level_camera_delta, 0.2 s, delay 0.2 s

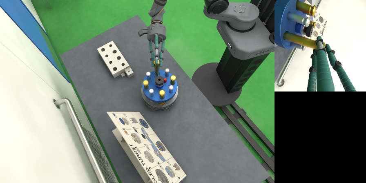R 5 873 562, -4 19 -98, 86 -50 -13, 30. Base. Camera 1122, -10 90 42, 99 11 0

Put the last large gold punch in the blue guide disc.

R501520500500500500492 B500500500
